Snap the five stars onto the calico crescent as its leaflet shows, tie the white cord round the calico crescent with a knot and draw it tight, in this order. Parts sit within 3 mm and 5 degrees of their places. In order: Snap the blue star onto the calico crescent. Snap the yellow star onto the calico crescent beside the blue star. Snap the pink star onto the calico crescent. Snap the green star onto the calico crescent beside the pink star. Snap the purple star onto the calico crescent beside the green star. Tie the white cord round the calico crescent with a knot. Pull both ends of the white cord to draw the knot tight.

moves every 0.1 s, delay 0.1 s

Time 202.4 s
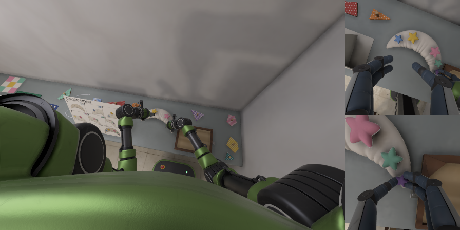C565 R499735334497598520600504495010t500483644i512510645m488510646e550652248 L453696343498594534600500507040t500529646i512472647m488472647e450652238 E511564

R500490499i500488495
Rt500517493m500486494
Ri500489495
Rt500517493
hold
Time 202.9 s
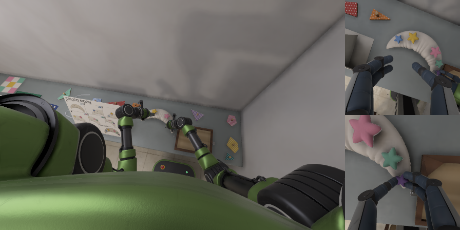C565 R499732334497598520600504495010t500483644i512510645m488510646e551652246 L453696343498594534600500507040t500529646i512472647m488472647e450652238 E511564

Rt500516494i500489496m500486495
hold
R500500499m500487495
R500503499
R500506499
R500507499
R500506500
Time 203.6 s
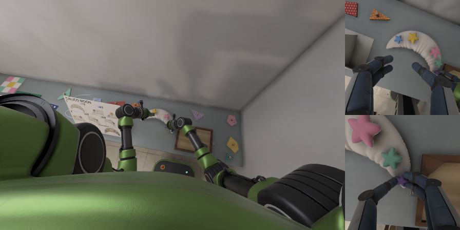C565 R499734334497598520600504495010t500483644i512510646m488510646e551652247 L453696343498594534600500507040t500529646i512472647m488472647e450652238 E511564

hold
hold
R501502499
hold
hold
Rt500508497i500495498m500493497
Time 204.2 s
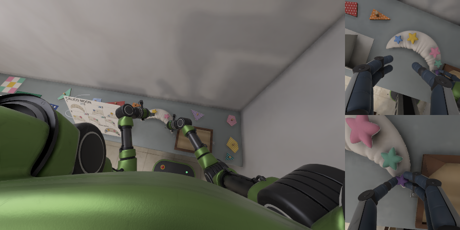C565 R499734334497598520600504495010t500483644i512510646m488510646e550652247 L453697343498594534600500507040t500529646i512472647m488472647e450652238 E511564

Rt500501500i500499500m500499500
Rt500499500i500501500m500501500
Rt500497500i500503500m500503500
Rt500497500i500504500m500504500
Rt500492500i500512500m500513500
Rt500489500i500513500m500514500
R500499499t500493501i500510501
Rt500499501m500505500
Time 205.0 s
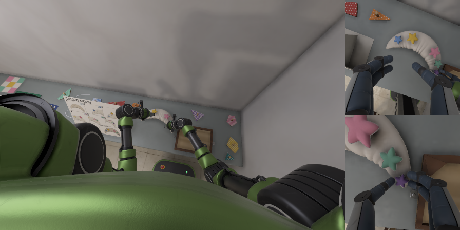C565 R499735334497598520600504495030t500473645i512521646m488521647e550652247 L453697343498594534600500507040t500529646i512472647m488472647e450652238 E511564

Rt500503500
Ri500501500
Rt500501500
hold
hold
R500489499
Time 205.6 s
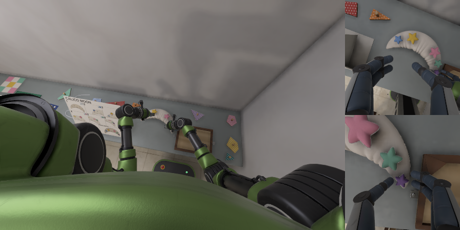C565 R499735334497598520600504495036t500473645i512526647m488526646e550652247 L453697343498594534600500507040t500529646i512472647m488472647e450652238 E511564

R500477499
R500465499
R499458499501500500500
R495454500502501499500
R490451502504501498500
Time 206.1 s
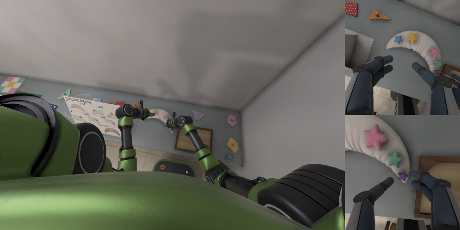C565 R498724334497598521600504495036t500473646i512526647m488526646e551653244 L453696343498594534600500507040t500529646i512472647m488472647e450652238 E511564

R481449505507502497500
R473450507510503496500
R473457507510504497500
R477467506509504497500
R486480503
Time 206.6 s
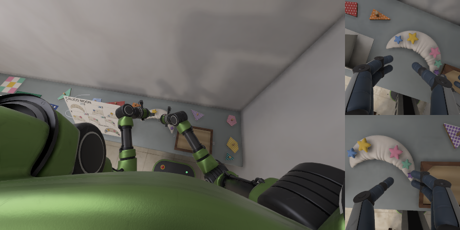C565 R490705337502595531600501491036t500473646i512526647m488526646e551653243 L453697343498594534600500507040t500529646i512472647m488472647e450652238 E511564

hold
R498496500
hold
hold
hold
E508497
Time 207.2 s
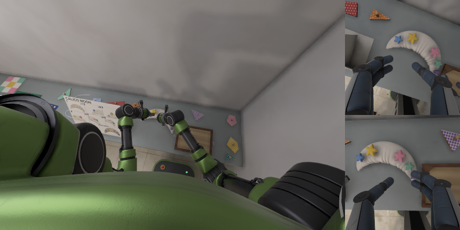C565 R488701338504594534599500490036t500473646i512526647m488526646e550652244 L453697343498594534600500507040t500529646i512472647m488472647e450652238 E511564

E531488
E565475
E597462
E617454
E619453
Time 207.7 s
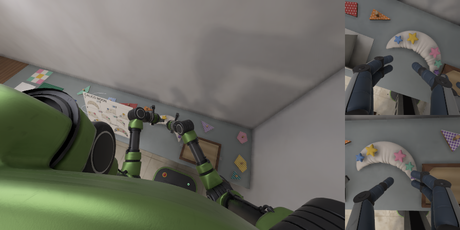C560 R509703336511594533595500469036t500473646i512526647m488526646e551654232 L477698349505594533599500487040t500529646i512472647m488472647e452653246 E523560

E603459
E571472
hold
hold
hold
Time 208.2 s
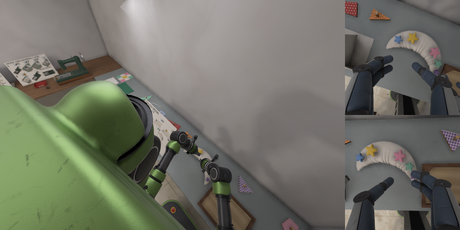C549 R557707316525594524570500428036t500473646i512526647m488526646e545658205 L534702342520594527581500442040t500529646i512472647m488472647e465657264 E551548

hold
hold
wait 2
E489502
E466508
E432516
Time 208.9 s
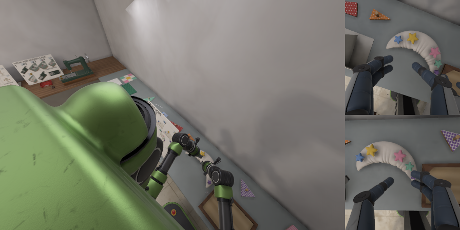C549 R557707316525594524570500428036t500473646i512526647m488526646e545658205 L534702342520594527581500442040t500529646i512472647m488472647e465657264 E551548

E399524
E372530
E358533
E357533
E370530
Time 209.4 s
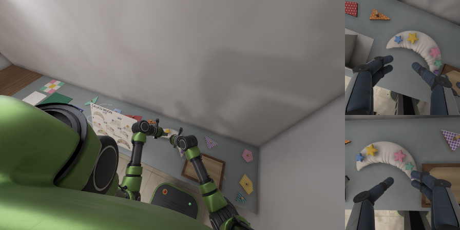C556 R501704336508594533597500477036t500473646i512526647m488526646e551655235 L467699345502594534600500495040t500529646i512472647m488472647e451654241 E518556

E396524
E432516
hold
hold
hold
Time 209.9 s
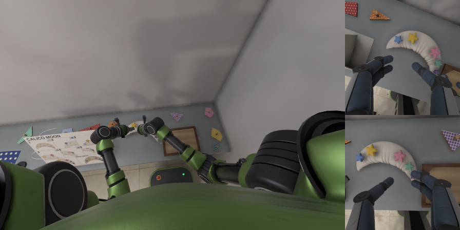C562 R455702328493594534598500522036t500473646i512526647m488526646e544653259 L421697322487594531592500539040t500529646i512472647m488472647e451652221 E493562

hold
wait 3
Rt500496501i500504501m500504501
Rt500483504i500517504m500517504
Rt500470503i500532503m500532503
Rt500463500i500536500m500536500
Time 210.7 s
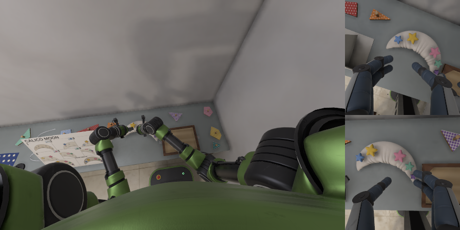C562 R454702327493594533597500523056t500462648i512536650m488536649e543653259 L420697321487594531592500539040t500529646i512472647m488472647e451652221 E492562

Rt500468496i500531496m500531496
Ri500519496m500520496
hold
Ri500504499m500504499
Rt500501500i500499500m500499500
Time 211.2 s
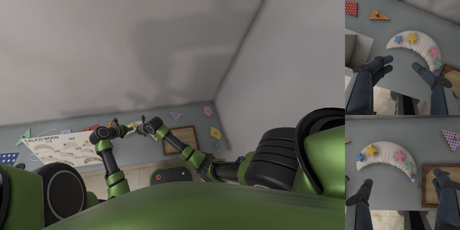C562 R454702327493594533597500523126t500425645i512573647m488574647e543653259 L420697321487594531592500539040t500529646i512472647m488472647e451652221 E492562

R500499504499504501500t500510500i500490500m500490500 L500499505
R500498512498510503500t500512500i500488500m500488500 L499499513
R499497520497516504500t500511499i500490499m500489499 L497499527
R499496525497520505500t500511499i500490499m500490499 L495500539
R498496526497521506500t500512500i500489500m500489500 L493500550
R499495527497522506500t500513500i500488500m500488500 L493499555
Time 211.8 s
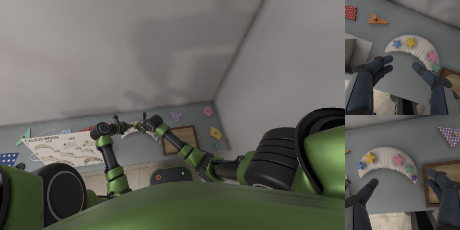C562 R454701333494595532600504508101t500440645i512559647m488559647e541653262 L419697328487594531592500539040t500529646i512472647m488472647e448653227 E492562

R499496527497522506500t500513498i500488499m500487499 L493499556501500500500
R499495527497522506500t500512493i500488494m500488494 L494498553
R499496526497522505500t500513486i500488488m500487488 L494498544
R499495527497522505500t500512487i500487486m500488486 L496498534
R499495527497522505500t500511491i500489490m500489490 L498498521
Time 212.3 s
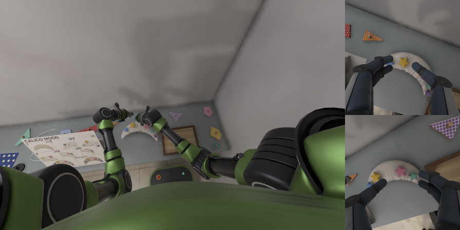C563 R453700344496596529597511477061t500461639i512539641m488538641e537651266 L416697350487594531592500539040t500529646i512472647m488472647e439653246 E492562

R499495527497522506500t500511496i500490495m500490495
R500496525497521506500t500510498i500491498m500490498
R500496523497520505500t500513499i500487499m500487499
R500497517498515503500t500503499i500497499m500497499 L501499499
Rt500501500i500499500m500499500
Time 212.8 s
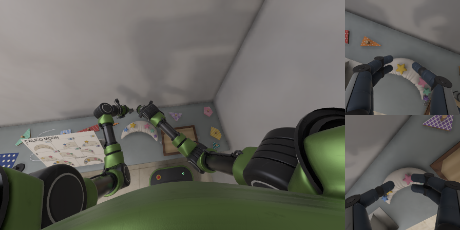C563 R453699354497597525584516449027t500478629i512522631m488521630e532649271 L415697355487594532592500539040t500529646i512472647m488472647e438652251 E492562

Rt500502500i500498500m500498500
Rt500509496i500493498m500493498
Rt500504500i500496500m500496500
Rt500503499i500497499m500497499
Rt500498502i500501501m500501501
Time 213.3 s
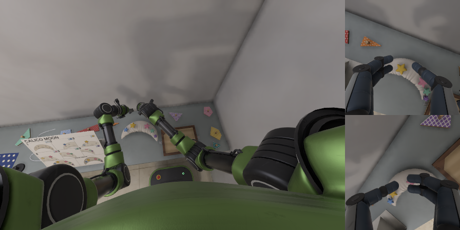C563 R452698357497597524580517442013t500485627i512516629m488516629e530649273 L415697355487594532592500539040t500529646i512472647m488472647e438653251 E492562

Rt500502500i500498500m500498500
Rt500507497i500495498m500495498
Rt500499501i500500501m500500501
Rt500497502i500501501m500501501 L502499499
hold
hold
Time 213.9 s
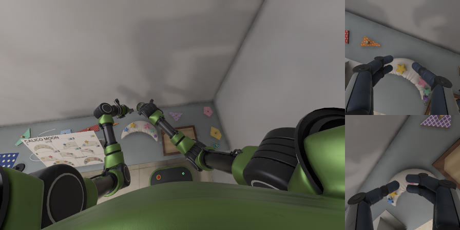C563 R452698357497597524580517442013t500485629i512515630m488514630e530649273 L415697355487594532592500539040t500529646i512472647m488472647e438653251 E492562

R501499499500500501500
hold
hold
B500502500
B500505500
B500509500
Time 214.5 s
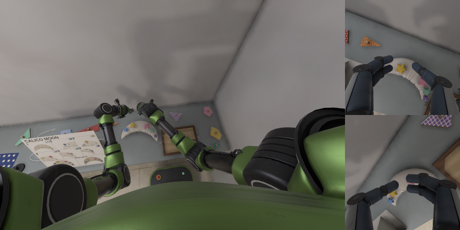C563 R452698357496597524580517442014t500484629i512515630m488515630e530649273 L415697355487594532592500539040t500529646i512472647m488472647e437653250 E492562

L499500499 B500513500
B501517500
B501520500
B501523500
B500527500
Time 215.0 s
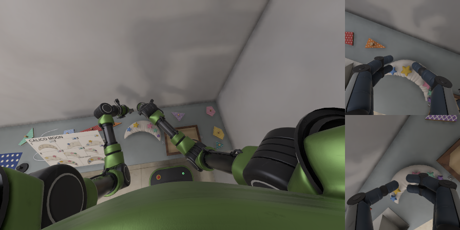C563 R452698357496597524580517442014t500484629i512515630m488515630e530649273 L415697356487594532592500539040t500529646i512472647m488472647e437653251 E492562

B501530500
B501533500
B501536500
B501540500
B501543500
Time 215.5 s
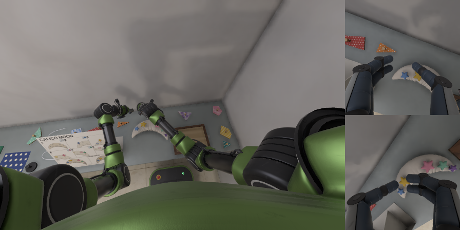C563 R452698357496597524580517442014t500484629i512515630m488515630e530649273 L415697355487594532592500539040t500529646i512472647m488472647e437653250 E492562

B501545500
B501548500
B502551500
B502553500
B502555500
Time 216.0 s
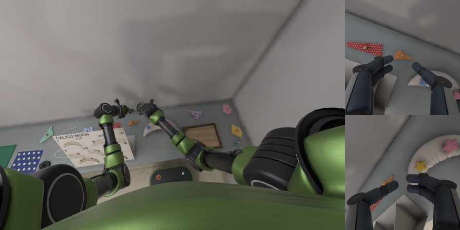C563 R452698357496597524580517442014t500484629i512515630m488515630e530649273 L415697356487594532592500539040t500529646i512472647m488472647e437653251 E492562

B502558500
B502560500
B501562500
B501564500
B502565500
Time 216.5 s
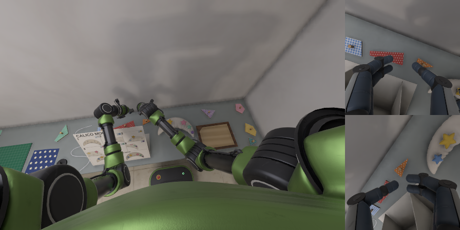C563 R452698357496597524580517442014t500484629i512515630m488515630e530649273 L415697355487594532592500539040t500529646i512472647m488472647e437652250 E492562

B502566500
B502568500
B502570499
B502570499
B502571500
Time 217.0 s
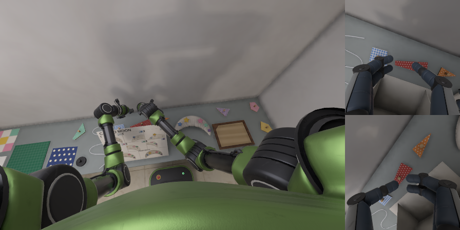C563 R452698357496597524580517442014t500484629i512515630m488515630e530649273 L415697355487594532592500539040t500529646i512472647m488472647e437653250 E492562

B502571501
B502572500
B502572500
B502573500
B502572500
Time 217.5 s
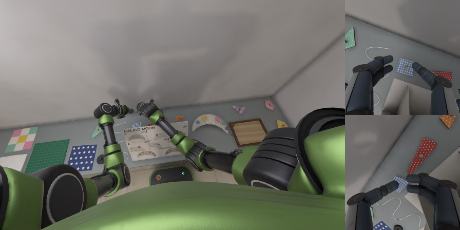C563 R452698357496597524580517442014t500484629i512515630m488515630e530649273 L415697355487594532592500539040t500529646i512472647m488472647e438653251 E492562

B502572500
B502571500
B502571500
B503570500
B503569500
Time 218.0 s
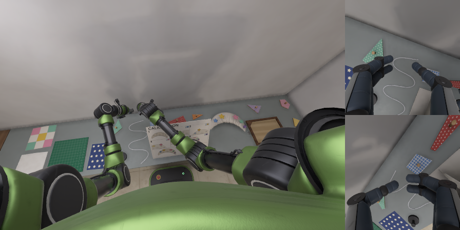C563 R452698357497597524580517442014t500484629i512515630m488515630e531649273 L415697355487594532592500539040t500529646i512472647m488472647e438653251 E492562

B502567500
B501566499
B502565499
B502563500
B502561501
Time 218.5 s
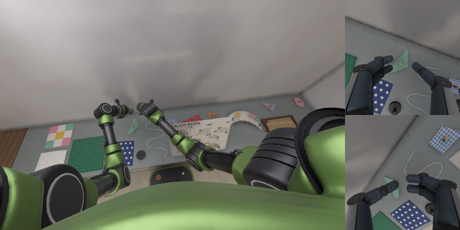C563 R453698357497597524580517442014t500484629i512515630m488515630e531649273 L415697355487594532592500539040t500529646i512472647m488472647e438653251 E492562

B501559500
B502557500
B502555500
R502499499 B502553500
B501550500
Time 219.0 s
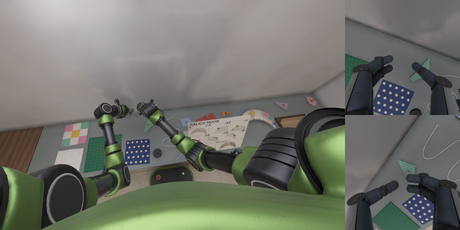C563 R453698357497597524580517442014t500484629i512515630m488515630e531649273 L415697356487594532592500539040t500529646i512472647m488472647e438653251 E492562

B501547500
B501544500
B501542500
B501539500
B501536500
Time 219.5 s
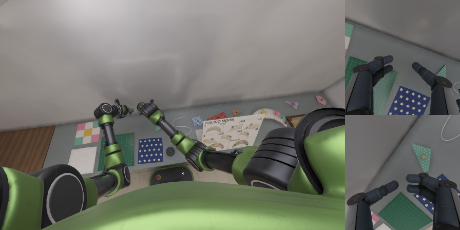C563 R453698357497597524580517442014t500484629i512515630m488515630e531649273 L415697356487594532592500539040t500529646i512472647m488472647e438653251 E492562

B501532500
B501529500
B501525500
B501522500
B500519500
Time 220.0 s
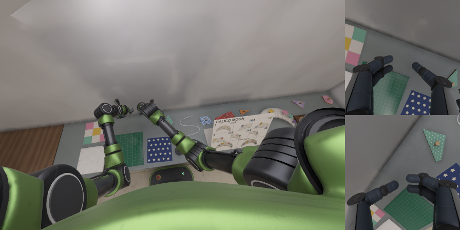C563 R453698357497597524580517442014t500484629i512515630m488515630e531649273 L416697356487594532592500539040t500529646i512472647m488472647e438653251 E492562

B500515500
B500512500
B501508500
B500505499
hold
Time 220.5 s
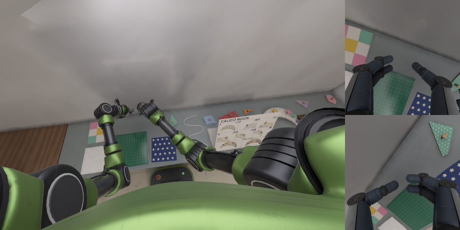C562 R453698357497597524580517442014t500484629i512515630m488515630e531649273 L416697356487594532592500539040t500529646i512472647m488472647e438653251 E492562

hold
hold
hold
hold
hold
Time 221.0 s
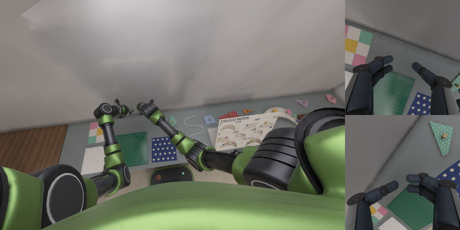C563 R452698357496597524580517442014t500484629i512515630m488515630e530649273 L415697355487594532592500539040t500529646i512472647m488472647e437653251 E492562

hold
hold
R502499500495500496500
R504500501491501491500
R504500502486501487500
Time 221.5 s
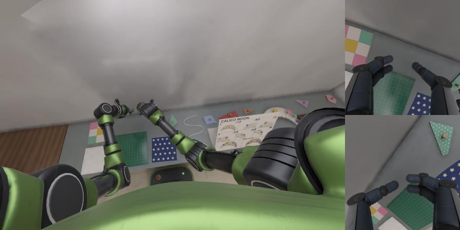C563 R453698357497597523580516442014t500484629i512515630m488515630e530648273 L415697356487594532592500539040t500529646i512472647m488472647e438653251 E492562

R505501502484501485500
R506500502483502486500
R509500503485502487500
R517501503492504494500
R524503503500505502500
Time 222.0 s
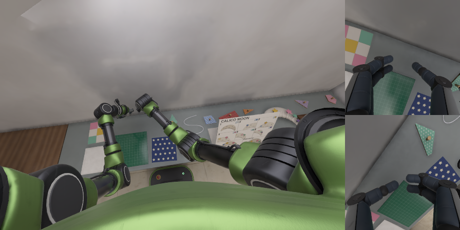C563 R455699358516599502579489440014t500484629i512515630m488515630e521642284 L415697355487594532592500539040t500529646i512472647m488472647e438652250 E492562

R529505503508506509500
R531506502513505513500
R531506503516505515500
R531506503517505515500
R530506503517506515500
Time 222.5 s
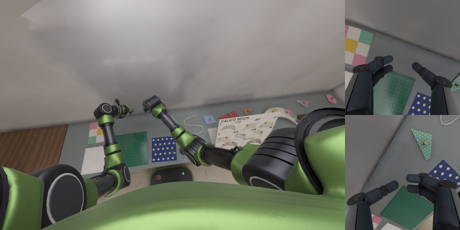C563 R465701360507599510575502434014t500484629i512515630m488515630e531648277 L415697355487594532592500539040t500529646i512472647m488472647e438653250 E492562

R531506503517506514500
R535507505511507511500
R541508506505508506500
R548510509498509502500
R553512510493510498500
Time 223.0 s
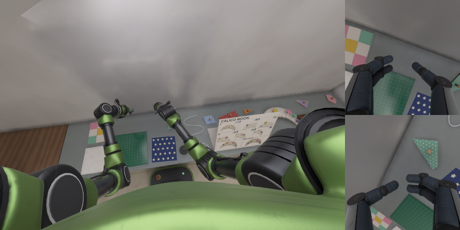C563 R478704362491595528567527430014t500484629i512515630m488515630e544653264 L415697356487594532592500539040t500529646i512472647m488472647e438653251 E492562

R552511511488510496500
R550510511485510494500
R552510511486510495500
R557512512489511497500
R563514511492512499500
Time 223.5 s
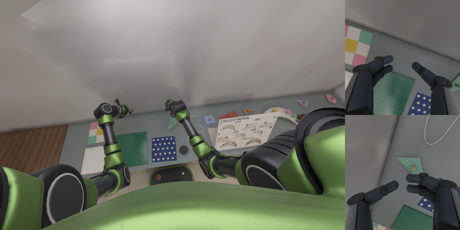C563 R498709367498599514557513419014t500484629i512515630m488515630e546652266 L415697356487594532592500539040t500529646i512472647m488472647e437652251 E492562

R566514512494513500500
R567514512495513500500
R566514513495513500500
R564518513495513500500
R561524512496512500500
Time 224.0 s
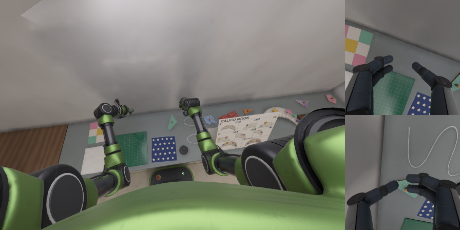C563 R524715372500600505542504409014t500484629i512515630m488515630e549652269 L415697355487594532592500539040t500529646i512472647m488472647e437653251 E492562

R550536509497508500500
R538543506
R525541503500502500500
R516533502
R509519501
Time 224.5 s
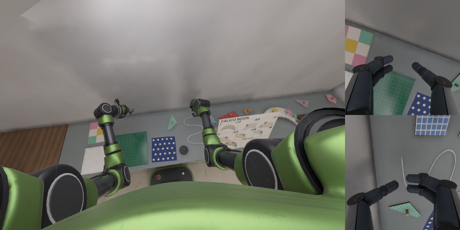C563 R544729375500600500532500405014t500484629i512515630m488515630e552651275 L415697355487594532592500539040t500529646i512472647m488472647e437652250 E492562

R504509499
R501502499
hold
hold
hold
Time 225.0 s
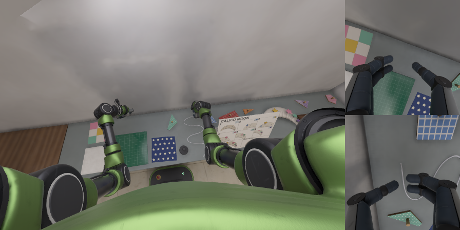C563 R546734376500600500531501405014t500484629i512515630m488515630e552650277 L415697355487594532592500539040t500529646i512472647m488472647e437652250 E492562

hold
hold
R499499499
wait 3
R500508499500499500500
R500516499500498500500
R500522499500497500500
